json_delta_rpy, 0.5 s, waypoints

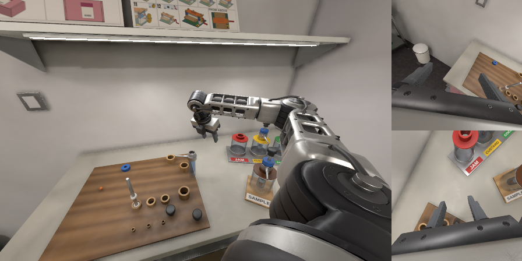R 398 -493 1053, 1 -43 -90, -100 -8 3, 52. L 450 247 1169, 82 -17 -54, -20 -98 1, 110. Base. Head -48 29. Camera 101 -67 1371, 59 -65 -48, -74 -67 0

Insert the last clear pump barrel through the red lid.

{"right": {"position": {"x": 22.8, "y": 90.9, "z": -6.0}, "rotation": {"roll": -5.3, "pitch": -2.2, "yaw": -8.3}}, "left": {"position": {"x": -0.1, "y": -0.8, "z": -0.1}, "rotation": {"roll": 0.1, "pitch": 0.2, "yaw": 0.2}}, "base": {"forward": 0.0, "left": -0.1, "turn_left": 0.0}}
